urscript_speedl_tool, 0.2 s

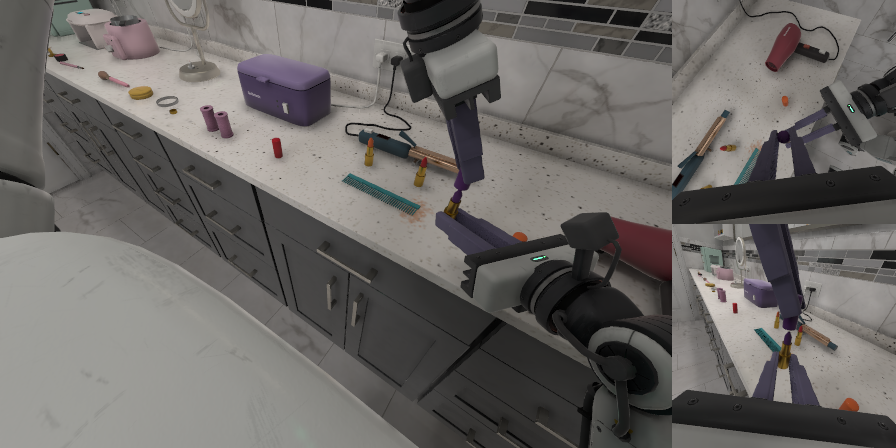R 182 315 298, -23 36 91, 97 -1 25, 20. L 178 219 305, 45 89 -1, -2 0 -100, 20. Camera 395, 0 74 67, 100 0 0

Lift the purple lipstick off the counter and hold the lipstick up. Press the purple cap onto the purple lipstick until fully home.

speedl(in_tool([0.000, 0.000, 0.000, 0.00, 0.00, 0.00]), a=5) # right
rq_move(254) # right
speedl(in_tool([-0.005, 0.001, 0.008, 0.00, 0.00, 0.00]), a=5) # left
rq_move(254) # left
